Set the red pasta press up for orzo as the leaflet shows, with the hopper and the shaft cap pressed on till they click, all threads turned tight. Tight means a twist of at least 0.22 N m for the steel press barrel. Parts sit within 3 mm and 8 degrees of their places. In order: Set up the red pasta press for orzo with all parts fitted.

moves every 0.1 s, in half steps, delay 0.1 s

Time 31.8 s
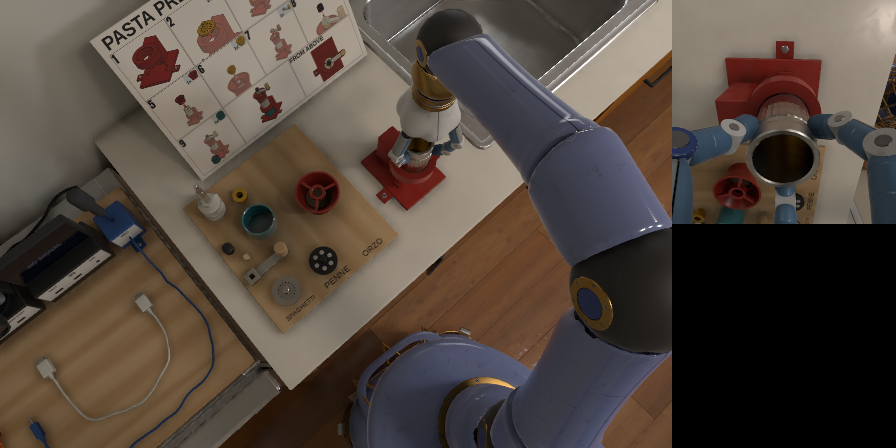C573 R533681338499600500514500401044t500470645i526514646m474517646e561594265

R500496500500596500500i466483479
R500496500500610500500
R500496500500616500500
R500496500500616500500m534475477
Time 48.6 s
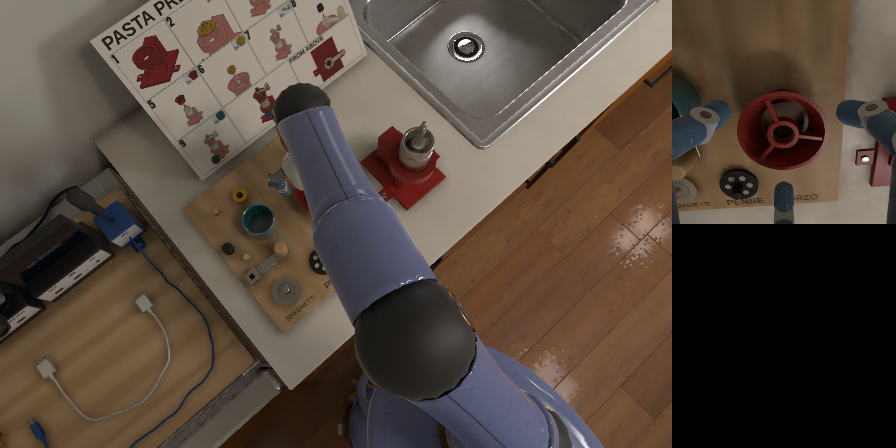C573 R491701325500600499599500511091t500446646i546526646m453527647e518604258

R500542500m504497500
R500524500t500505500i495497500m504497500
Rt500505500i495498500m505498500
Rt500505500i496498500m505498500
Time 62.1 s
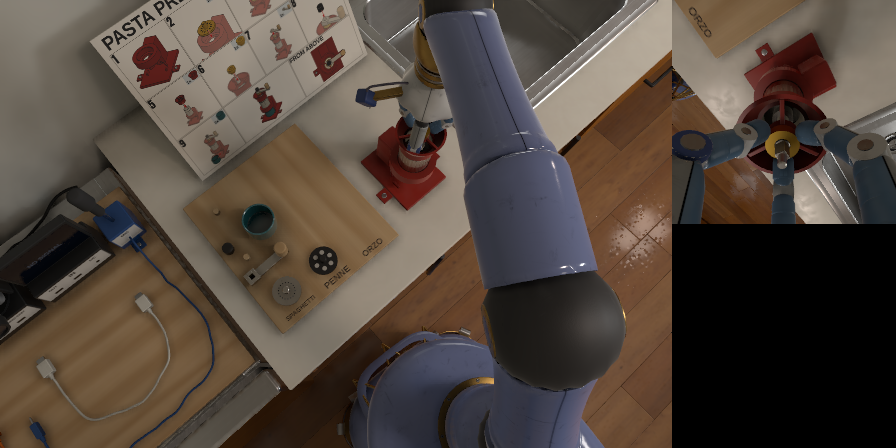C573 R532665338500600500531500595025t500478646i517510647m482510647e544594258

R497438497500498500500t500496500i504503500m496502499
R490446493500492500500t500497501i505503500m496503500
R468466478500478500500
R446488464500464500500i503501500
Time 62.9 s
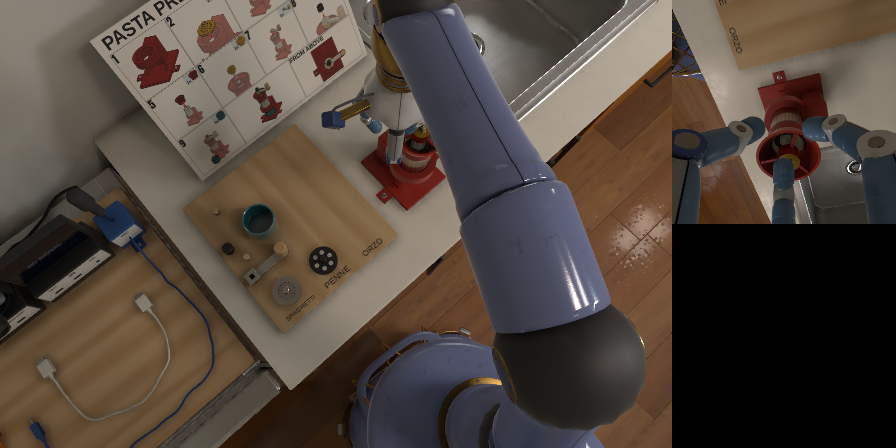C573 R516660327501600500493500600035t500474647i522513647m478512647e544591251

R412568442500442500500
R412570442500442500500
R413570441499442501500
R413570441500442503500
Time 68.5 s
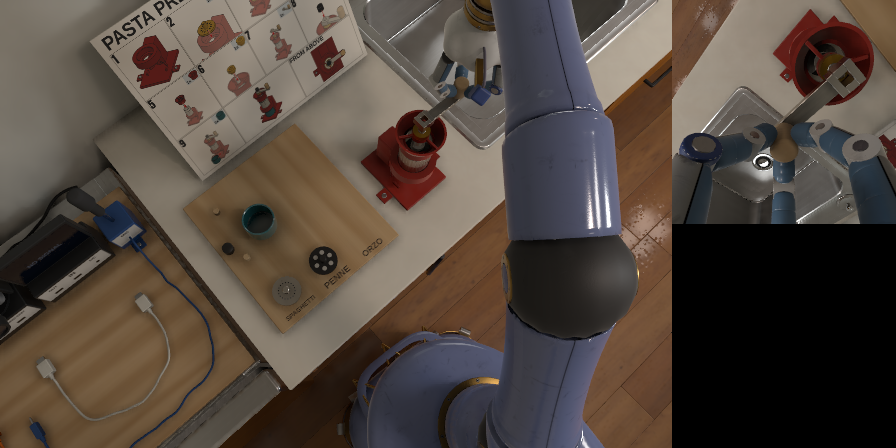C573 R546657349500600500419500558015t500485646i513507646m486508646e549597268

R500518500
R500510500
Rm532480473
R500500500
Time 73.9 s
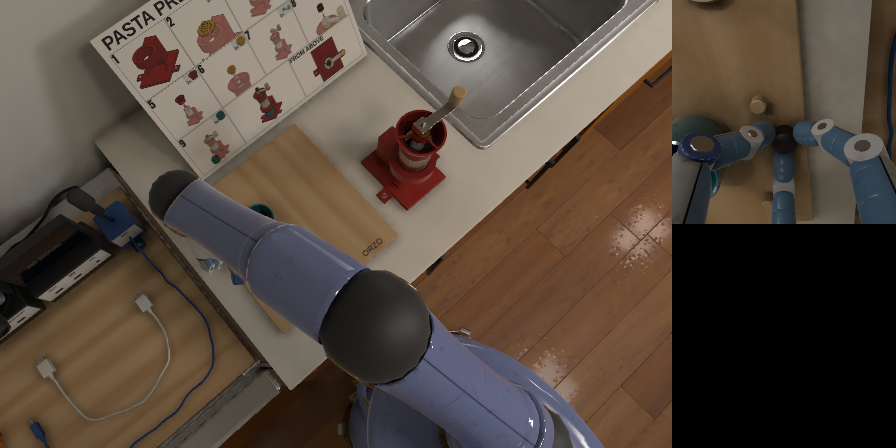C573 R452708300500600500400500492017t500484647i514508647m486508647e512609259

Rt500517490i477487484m522487484
R500494500t500519489i476486483m524487483
R500470500
R506444503m523489485
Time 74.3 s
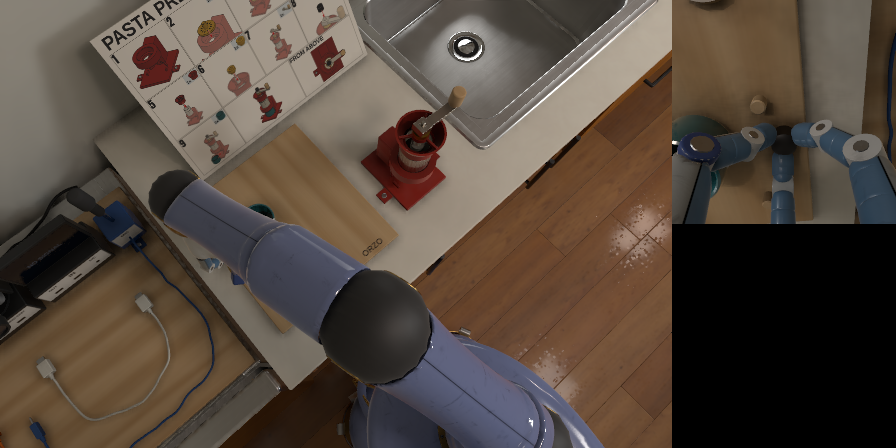C573 R452705300500600500400500492014t500485646i513508646m487506645e513609259

R527430512500504500500
R552430524500508500500e541466486
R579432536500510500500e552462486
R599436543500512500500
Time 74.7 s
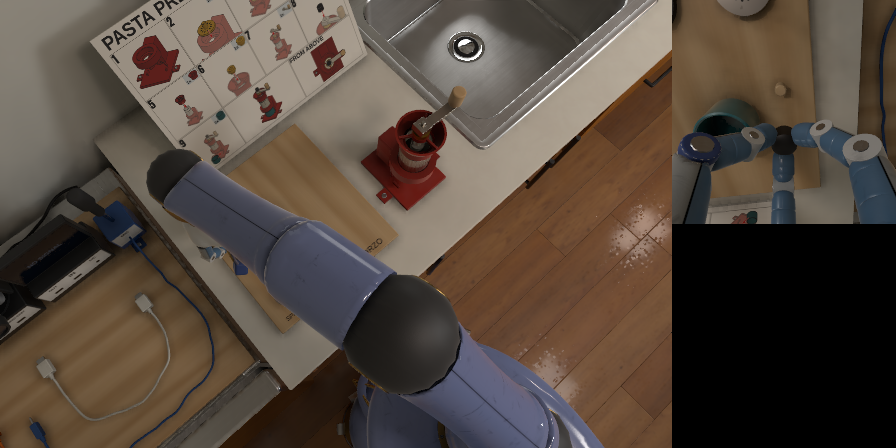C573 R459692304499600500400499496014t500485645i513508646m488507645e521602256

R609438550500516500500
R611440551499516499500
R609440550499516499500
R612440550500516497500
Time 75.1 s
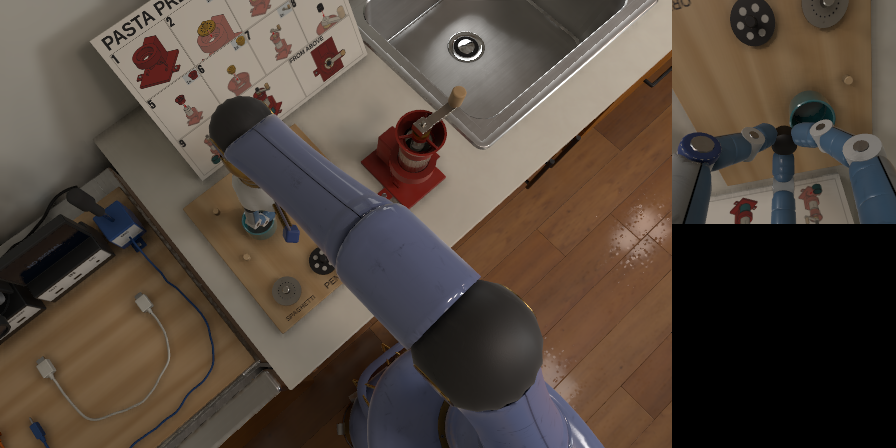C573 R482679314499600500400499507014t500485645i513508646m488507645e535595254

R611440549500514497500
R609440550500514497500
R609440550499516499500
R611442551499516499500
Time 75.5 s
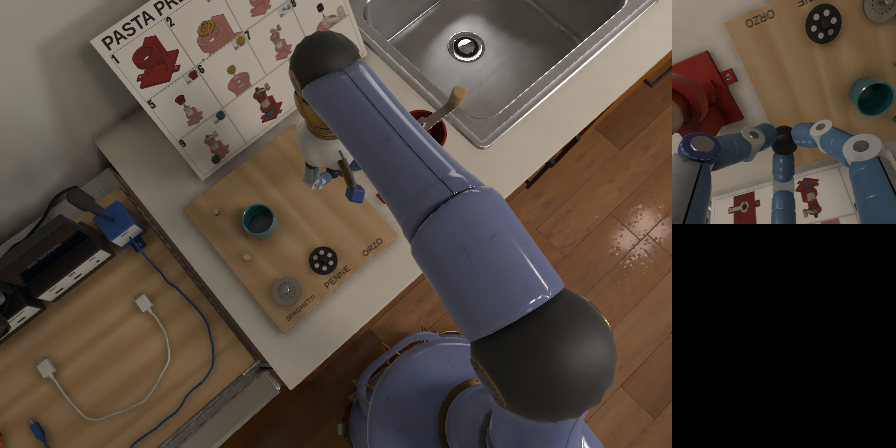C573 R508665326499600500402499519014t500485645i513508646m488507645e544592254

R609442550501514499500
R602446546501514499500
R583454537500512497500
R559468528499508499500
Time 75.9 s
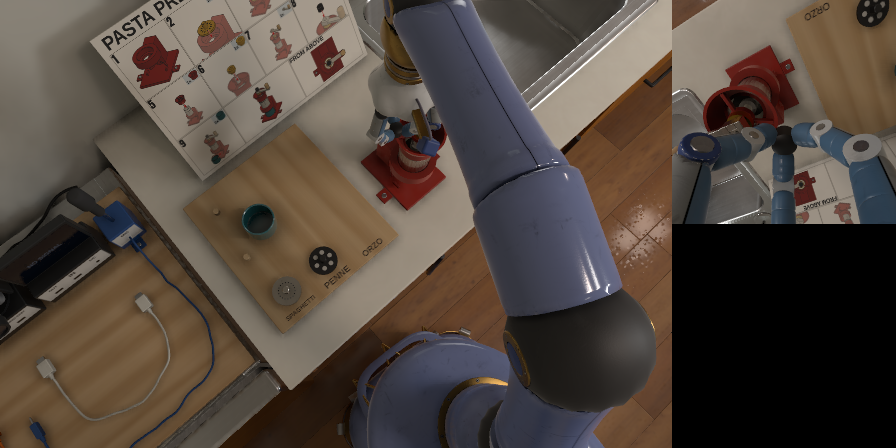C573 R529654336499600500404499529014t500485645i513508646m488507645e548592257

R530484515
hold
R500500500501500499500
hold
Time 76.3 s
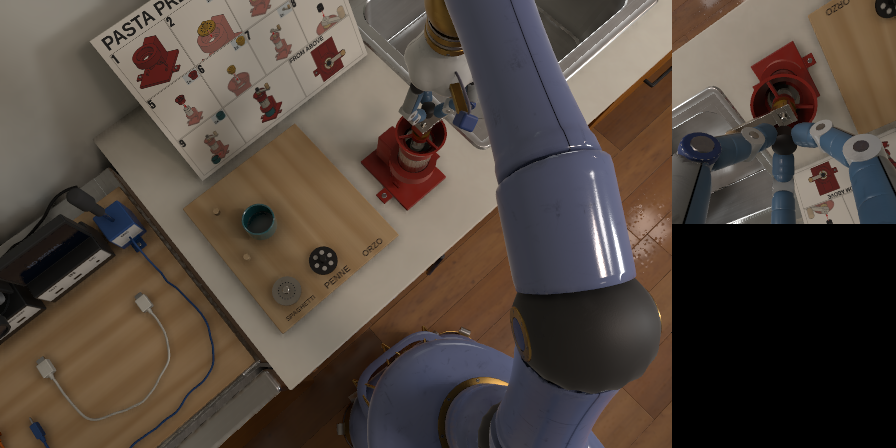C573 R533652338499600500405499530014t500485645i513508646m488507645e549593258

hold
R500516500
R500532500
R501534501
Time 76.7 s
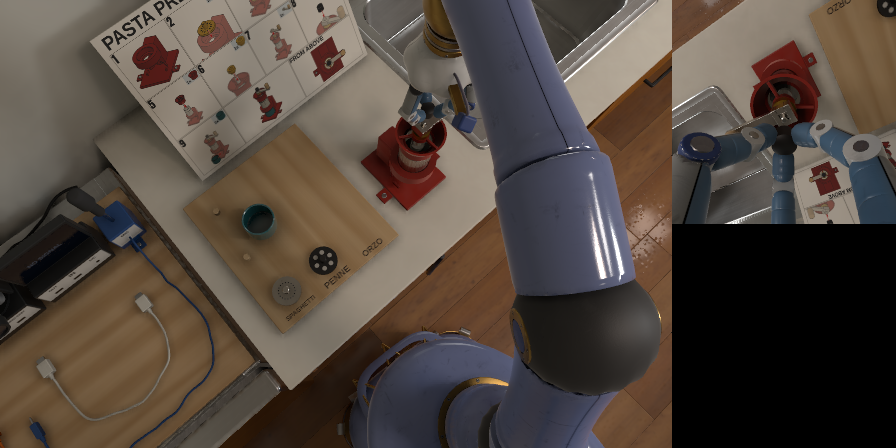C573 R533654338500600500405500530014t500485645i513508646m488507645e549592258

R500526500
R500520500
R499516501
R500512500
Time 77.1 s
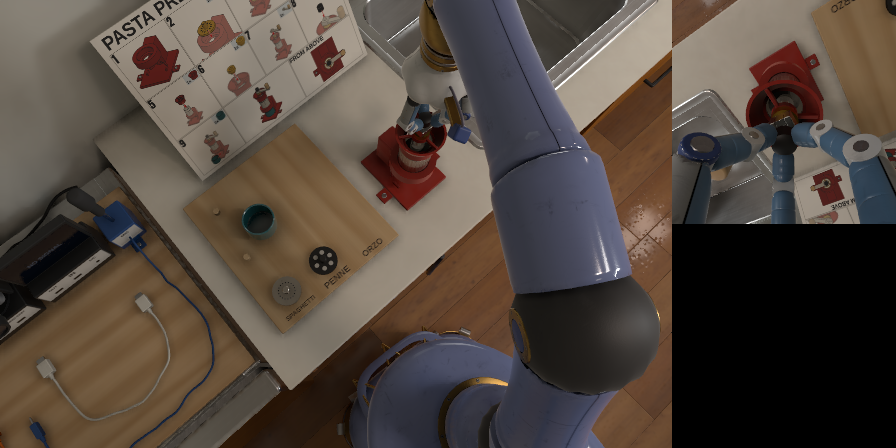C573 R533659338500600500405500530014t500485645i513508646m488507645e549593258

hold
hold
R500498500
R500500500
R500504500
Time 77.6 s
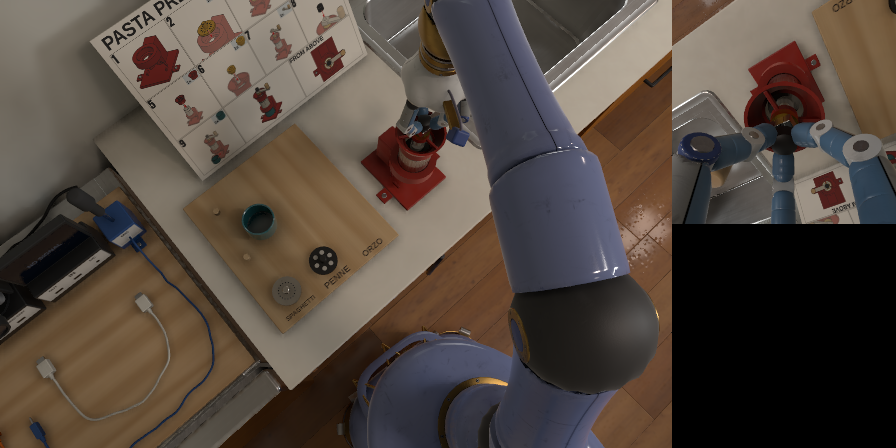C573 R533661338500600500405500530014t500485645i513508646m488507645e549593258

R500510500i477485483m523490485
R500514500
R500516500
hold
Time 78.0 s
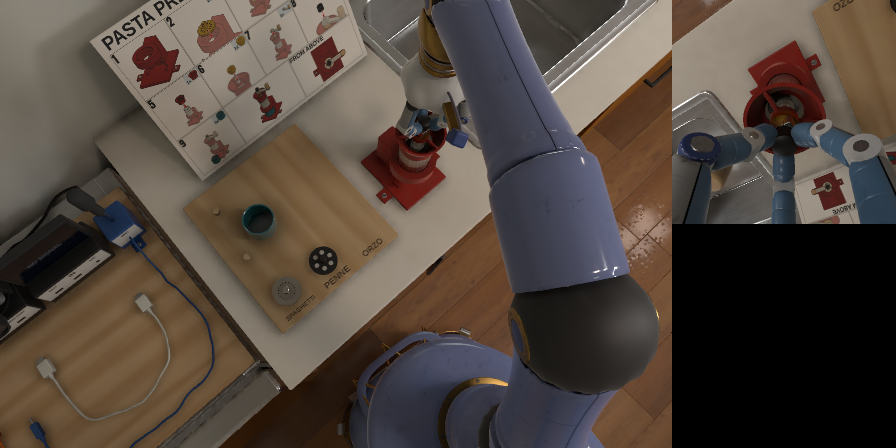C573 R533662338500600501405499530013t500486645i513507645m488507645e548593258

hold
hold
R500508500t500508496i488492493m512494494
R500506500t500499500i499500500m501500500
R499504501i501500500m499500500
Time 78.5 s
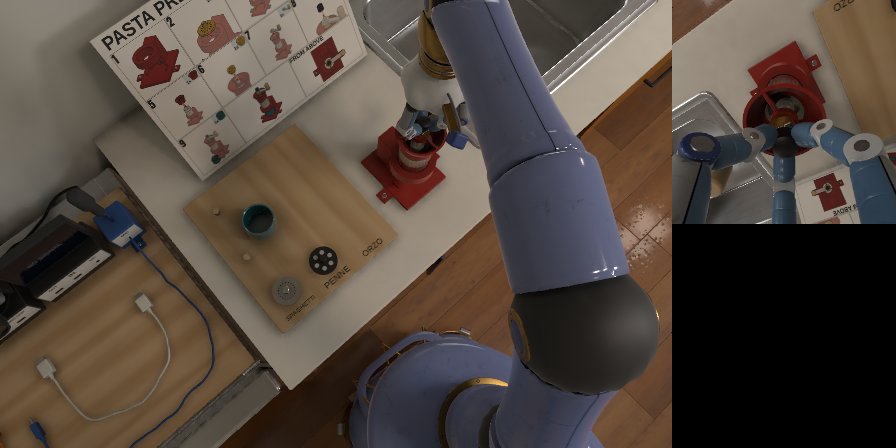C573 R533662338500600501405499530014t500485645i514508646m488507645e549593258

R499498501i499500500
R500472500t500499500i500500499m500500499
R497446497i500500499m499501500
R478440491502502504500t500492500i507504500m493505500
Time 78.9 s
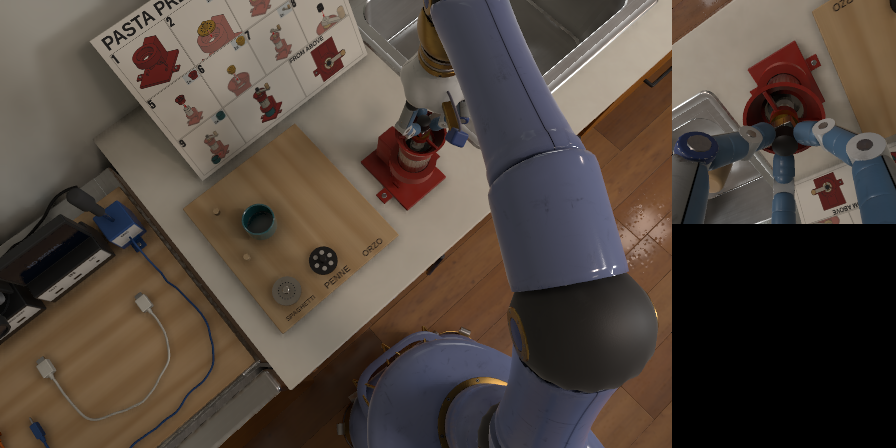C573 R533658338500600501405500530018t500483645i515509646m486508645e549592258

R456456483502502507500t500484501i513508501m486508501
R428494471503502511500t500481501i517510501m483510501
R407530462505502513500t500481501i517510501m482510501
R397556458506502514500t500485500i514508500m485508500
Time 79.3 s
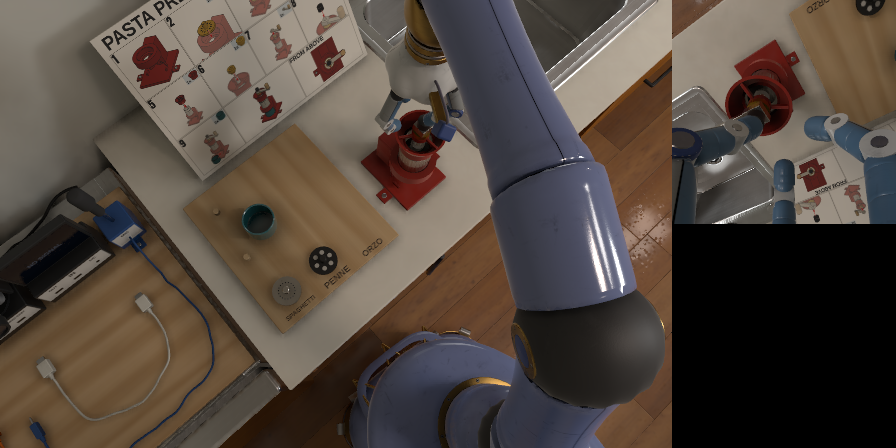C573 R521653333494600503405493532050t500466646i528517647m472516646e548591253

R397570458505504515500
R397574458503504517500m495503500
R398574460506502517500
R400574458506502517500
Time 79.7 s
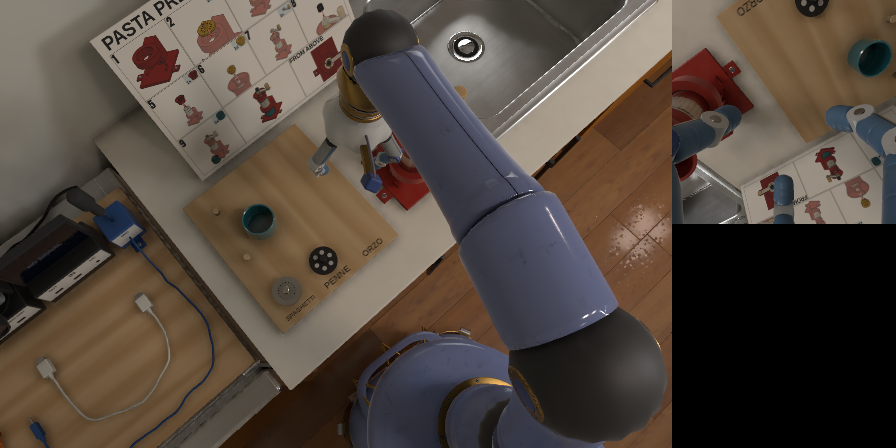C573 R496670323483598507408481533075t500454646i539523647m461523646e546590250

R398576457506504517500
R400574458505504515500
R404572462505502515500e461512504
R423558469503502514500
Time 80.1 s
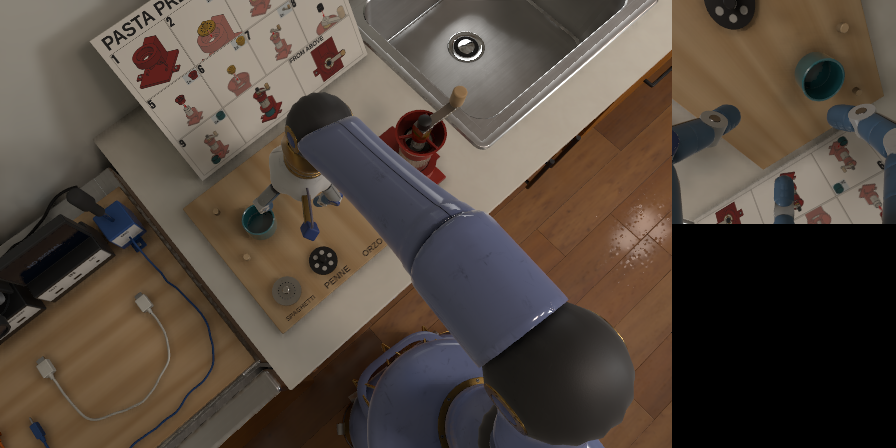C573 R478683316474596510411472535076t500454646i540523647m460523646e539592251

R444542478503502511500
R471522487
hold
R500500500
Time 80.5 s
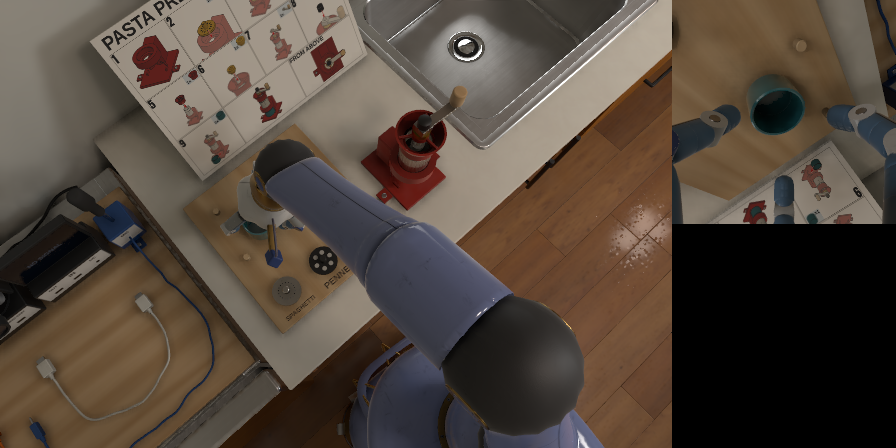C573 R467691311468594512413466535076t500454646i540523647m460523646e536594251

hold
hold
hold
R499526499
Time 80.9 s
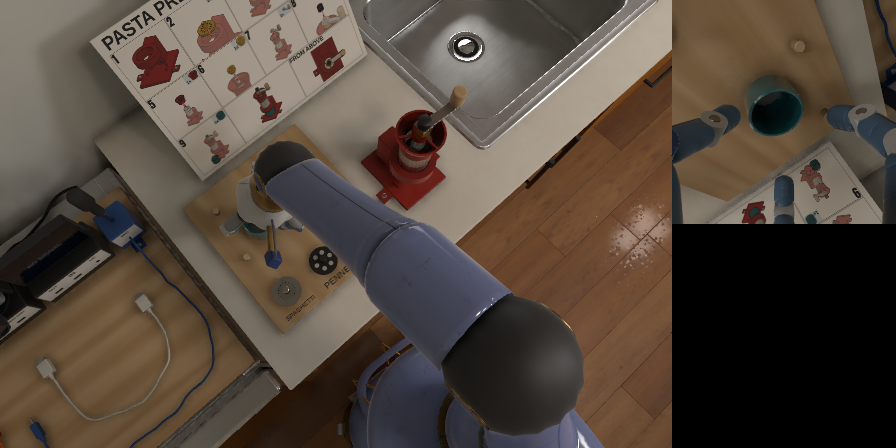C573 R467691312468594512413466535076t500454646i540523647m460523646e536594251

R500552497503500500500t500503500i498499500m502499500
R500564497t500505500i496497500m504497500
R501556499
R500534500t500505500i496497500m504497500
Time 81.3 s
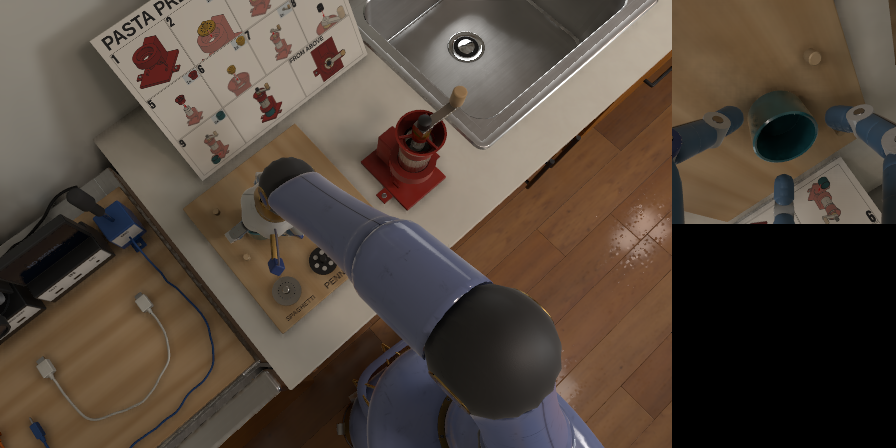C573 R467702311468594513413466535069t500458646i537521647m463521647e532596255

R500512500t500505500i496498500m504498500
Ri496498500m504498500
Rt500504500i496498500m504498500
Rt500504500i496498500m501500500
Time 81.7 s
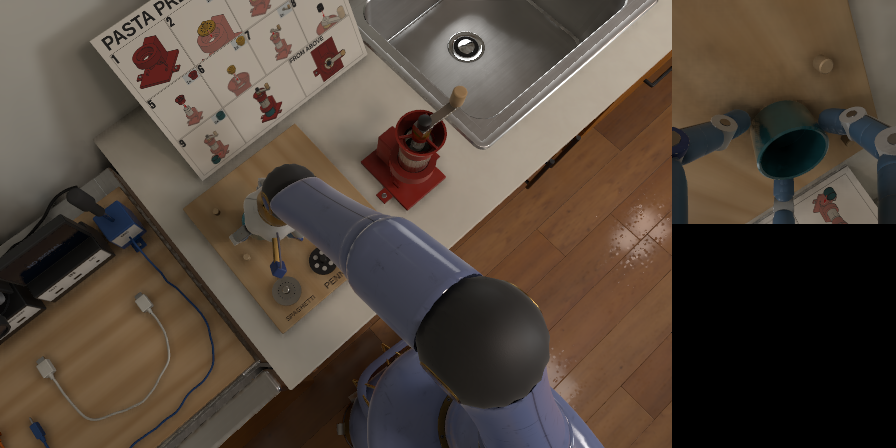C573 R467704311468594513413466535059t500464646i533519647m467519647e531596255

Rt500504500i500501500
Rt500504500
Rt500504500i500501500
Rt500504500
Rt500504500
Rt500503499i494496498m506496498
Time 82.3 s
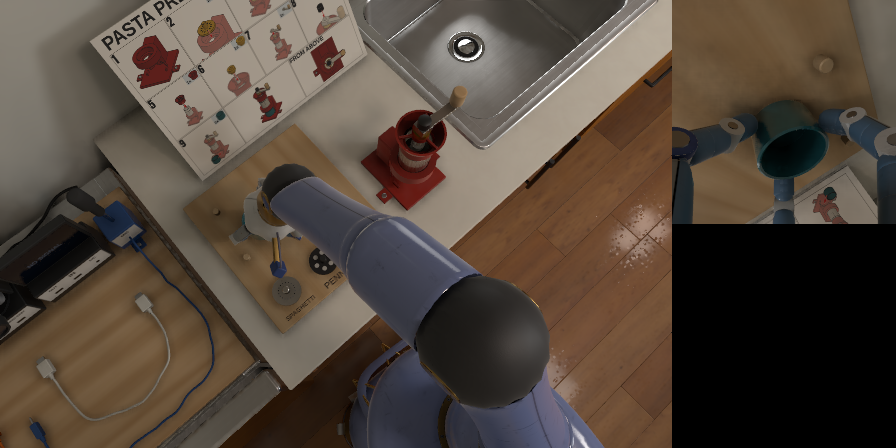C573 R467704311468594513413466535056t500469647i534520647m466520647e531596255

Rt500509497i486491496m514491496
Rt500515494i478487492m522487492
hold
R500500500497500500500t500515494
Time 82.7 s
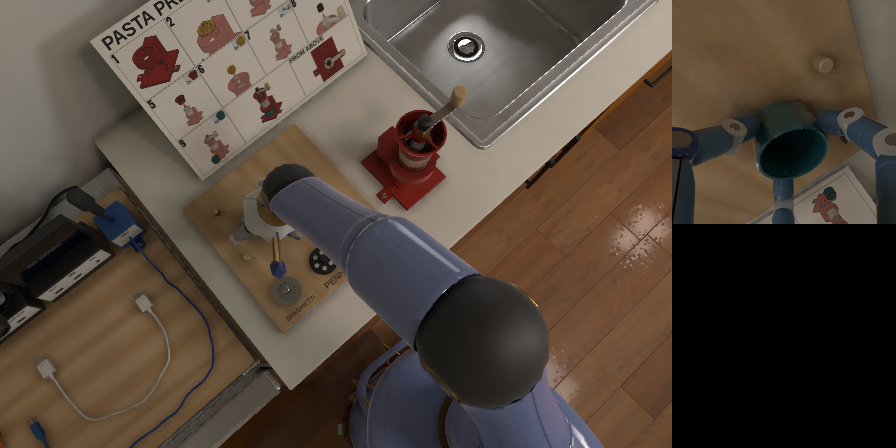C573 R467704311468594513413466535052t500470646i532518646m468518646e531596255

hold
R500498500500500500500
hold
R501496499
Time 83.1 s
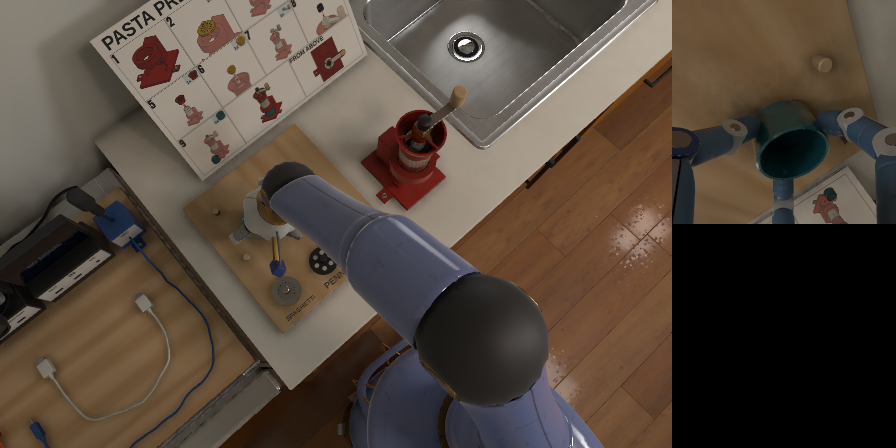C573 R467704311468594513413466535052t500471646i532518646m468518646e531597256

R507478498
R517458491500502500500
R542454473500506500500
R568460459500510500500
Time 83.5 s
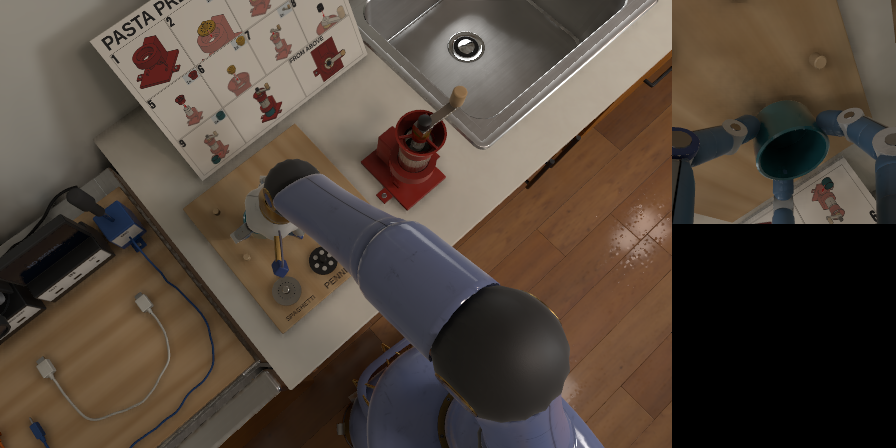C573 R473696308468594514414466537052t500471646i532518646m468518646e537593251

R590464450500514500500
R604464447499516499500
R614462454499518499500m521490493
R619460466499518499500
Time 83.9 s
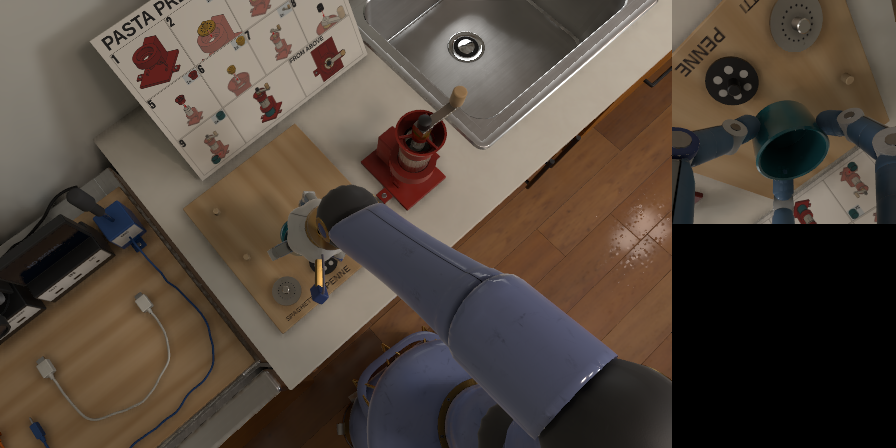C573 R492690299469594517418465546052t500471646i532518646m468518646e555587236

R621458485499518499500
R622458502499520499500
R619460519500520497500
R616460534500520497500
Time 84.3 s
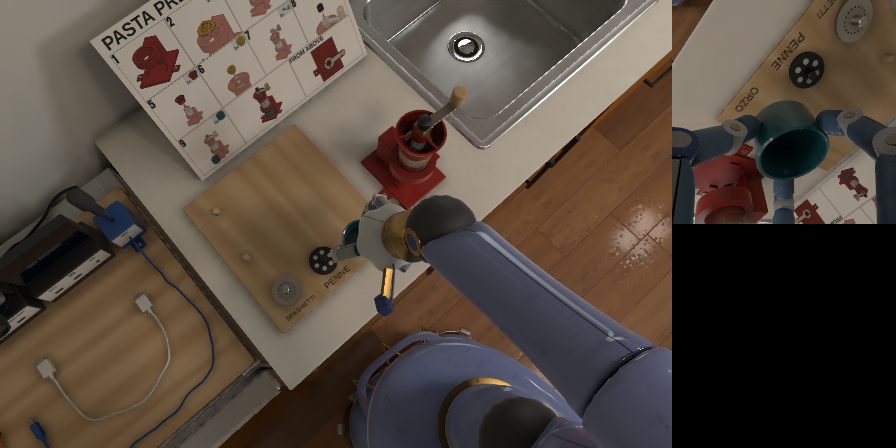C573 R518681299472593521426464556052t500471646i532518646m469518646e572587222

R611462551498518496500
R605464563498518496500
R596474570500516497500
R586490569501516499500
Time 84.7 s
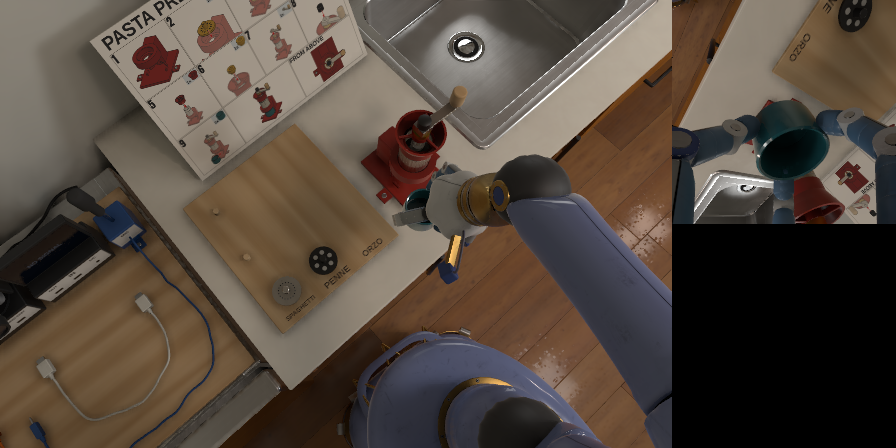C573 R540674311475594524433465565052t500471646i532518646m469518646e573587222

R563526556501512499500
R541562538500508497500
R520594519
R509610508501502499500
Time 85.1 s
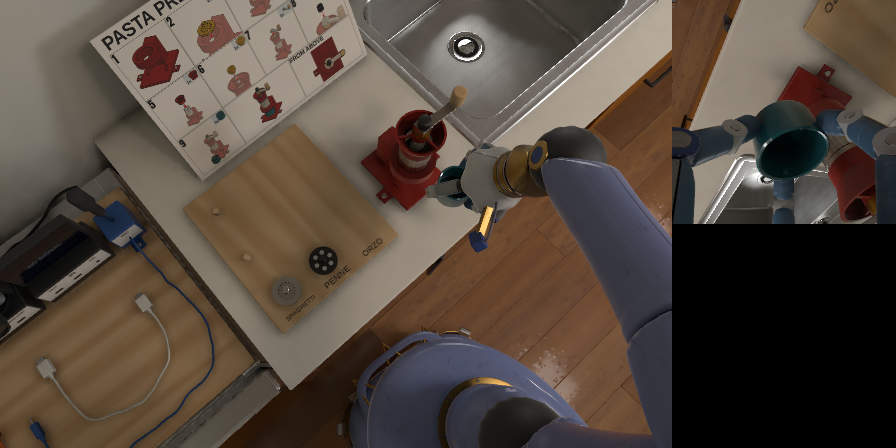C573 R549685319476594525437466570052t500471646i532518646m469518646e565586233

R504596501
R503570500
R503536500
R503512500
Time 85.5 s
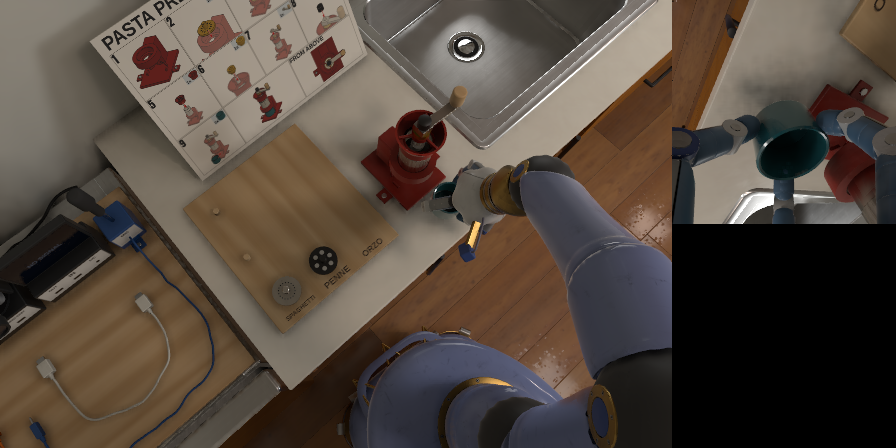C573 R549700319477594525437466570052t500471646i532518646m469518646e558587243

hold
R500500500
R497502503i478490493m521490493
R482506516
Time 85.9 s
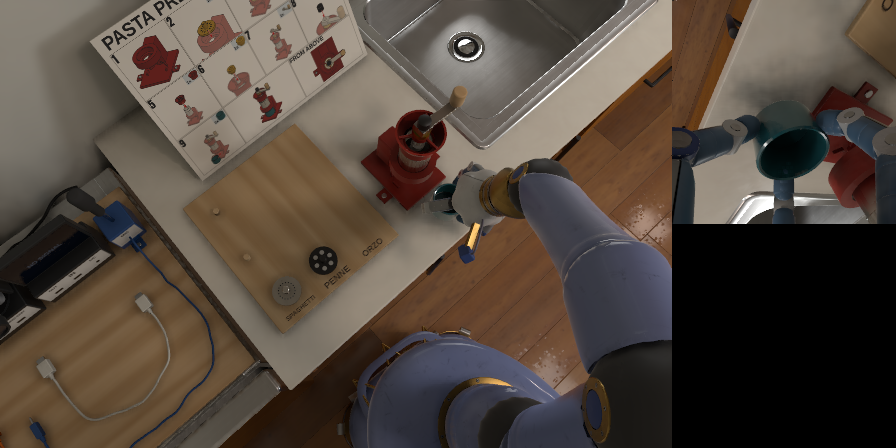C573 R549701320477594525437466570052t500471646i532518646m469518646e558588244

R469510531
R466514537
R471512531
R481510520
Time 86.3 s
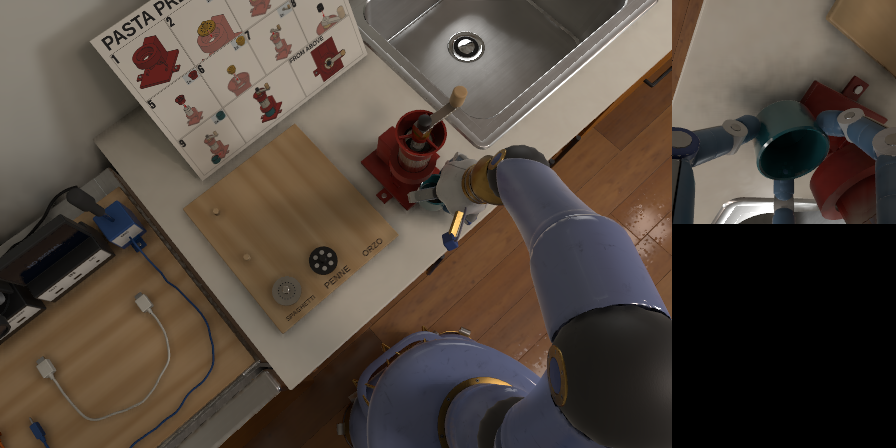C573 R542704327477594525437466570052t500471646i532519646m469518646e552590251

R488510513
R493506507
hold
hold
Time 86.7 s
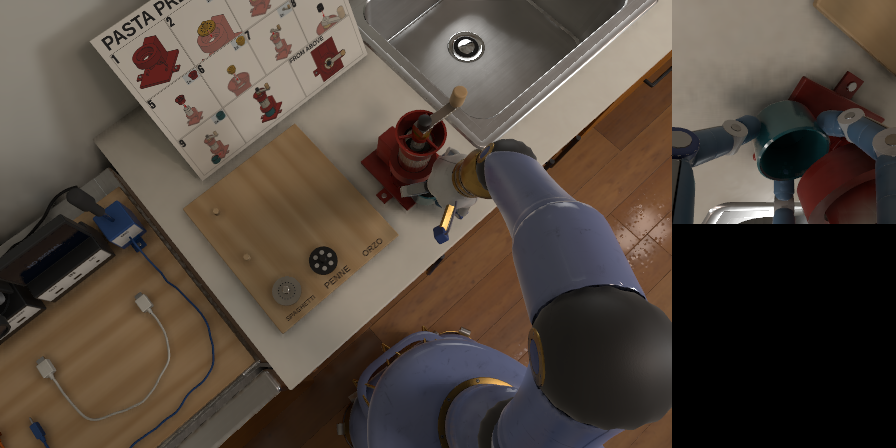C573 R541704328477594525437466570052t500471645i532519646m469518646e551590253

hold
Rt500507498i489494497m511495497
R499500501t500500499i499500500m501500500
Rt500499500i501500500m499500500
R500500500t500499500i501501500m499501500
Rt500498500i501501500m499501500
R503500497t500497500i502501500m498501500
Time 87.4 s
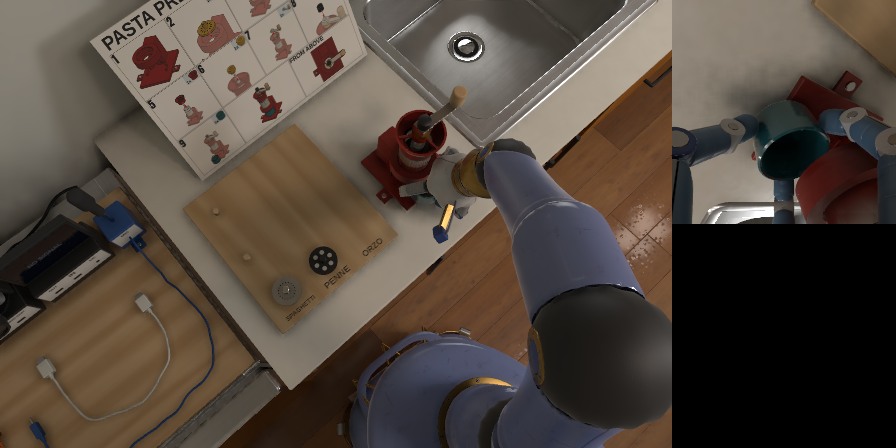C573 R541704328477594525437466570057t500469646i534520647m466520646e551590253

R514500485t500487501i508504500m493504500
R524500471t500485501i510505500m490506500
R530500465i508504500m492504500
R527502468t500504500i496497500m503498500
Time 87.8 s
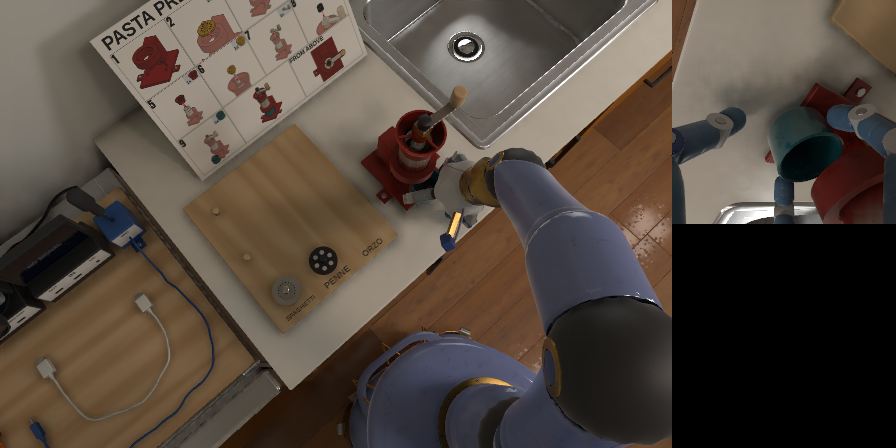C573 R546705322477594526437465569080t500454646i543525647m458524646e554589249

R522502477t500512500i490494500m510494500
R516500482t500512500i490494500
R511500488503500500500t500512500i489494500m510494500
R507502493506500503500t500512500i489494500m510494500
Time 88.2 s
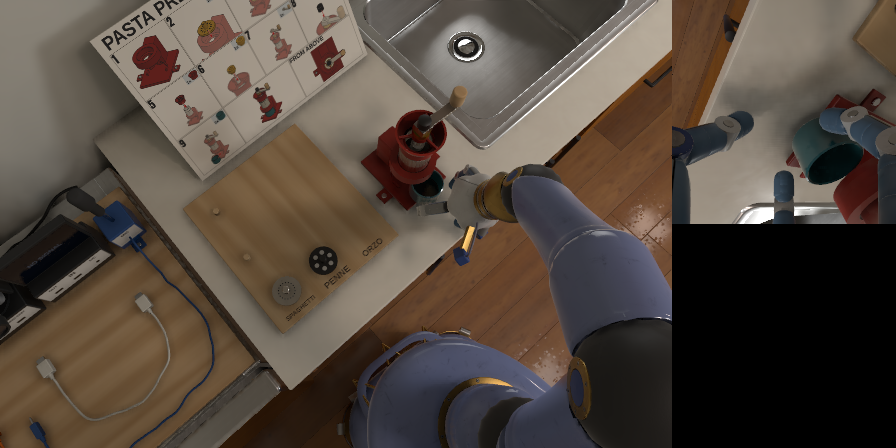C573 R549705319476593527437464569052t500469647i531518647m469518646e557588246

R503504497507500507500t500507500i489494500m510494500
R501506499509500511500t500505500i494496500m509495500
R501504499510500510500i495497500m504498500
R501504499510500510500t500501500i499499500m501500500
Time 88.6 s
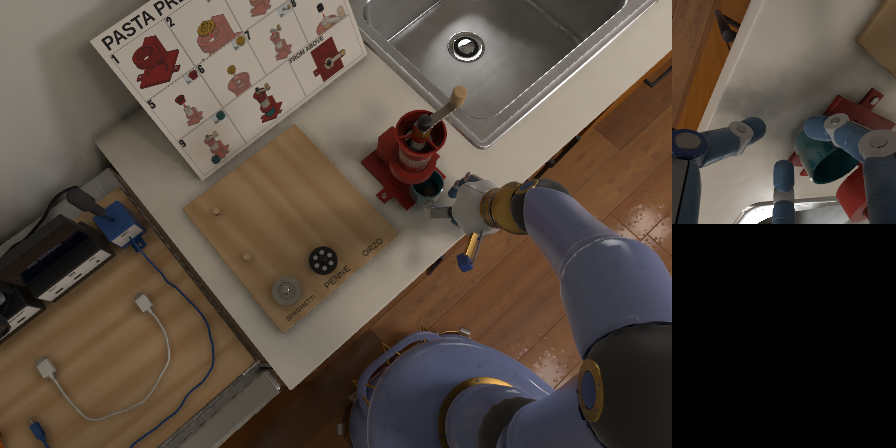C573 R549706319471590533440455566034t500476647i522513647m478513647e559588246

R501504499510500510500t500505498i493496497m505497497
R501504499509500508500t500501500i498499500m502499500
R500502500507500507500t500503499i495497498m504497499
R500502500506500505500t500506498i492495497m508495497
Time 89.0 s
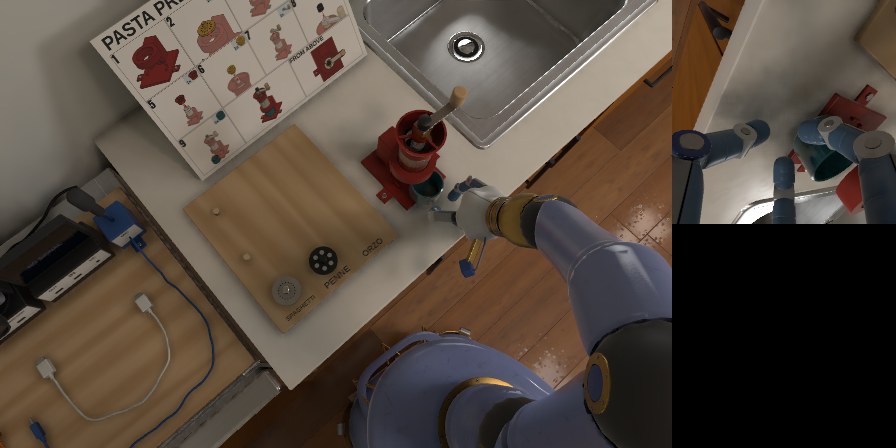C573 R549706319465586538443448563026t500479646i518510645m481511646e559588247

Rt500499501i501501501m499500501
hold
R492498509
R484500518
